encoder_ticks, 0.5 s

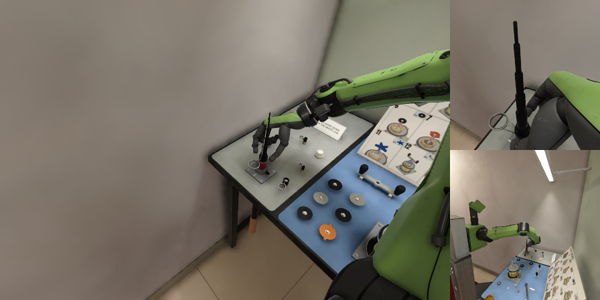R joints -37 116 92 43 123, 462 -356 79, -23 52 -83, 91 41 0, 22, tips 16 21 124, 15 73 125, 7 44 74, -10 41 66. Torso joints 559. Base. Head -27 44. Camera 123 -64 519, 64 -32 -70, -46 -89 -2
1629,3369,3100,2543,3450,22,16,21,124,15,73,125,7,44,74,-10,41,66,559,0,0,2048,1736,2547

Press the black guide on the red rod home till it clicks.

1629,3368,3101,2542,3449,16,15,25,124,15,69,125,7,44,74,-10,41,66,558,0,0,2048,1736,2547
